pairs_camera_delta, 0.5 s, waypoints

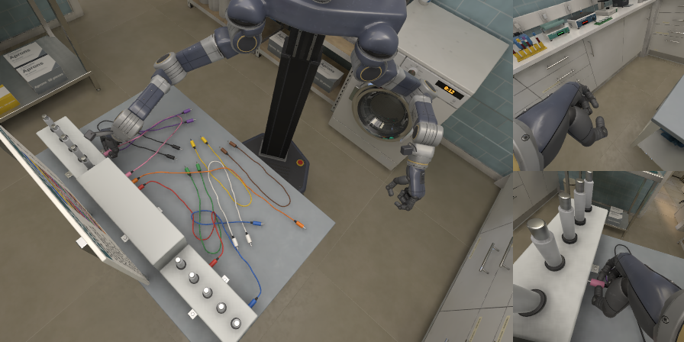R -529 -61 1042, -29 72 63, -65 -63 42, 1, tips 15 34 106, 19 56 108, 7 45 63, -10 43 56, -22 42 51. L 451 98 968, -48 55 68, -38 -83 40, 9, tips 17 -30 106, 18 -65 108, 7 -43 74, -10 -40 66, -21 -39 60. Base. Camera 982, 10 -47 -88

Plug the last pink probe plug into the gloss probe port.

R: position x=-7 y=+6 z=-5 rotation rx=-0.7 ry=+2.8 rz=+5.3 grip=-1 thumb thumb_x=+5 thumb_y=+21 thumb_z=-13 index index_x=+4 index_y=-20 index_z=-14 middle middle_x=+0 middle_y=+0 middle_z=+0 ring ring_x=+0 ring_y=+0 ring_z=-1 little little_x=+0 little_y=+0 little_z=+0 | L: position x=+0 y=+0 z=+0 rotation rx=+0.1 ry=+0.0 rz=+0.0 grip=+1 thumb thumb_x=+0 thumb_y=+0 thumb_z=+0 index index_x=+0 index_y=+0 index_z=+0 middle middle_x=+0 middle_y=+0 middle_z=+0 ring ring_x=+0 ring_y=+0 ring_z=+0 little little_x=+0 little_y=+0 little_z=+0 | base forward=+0 left=+0 turn_left=+0.0
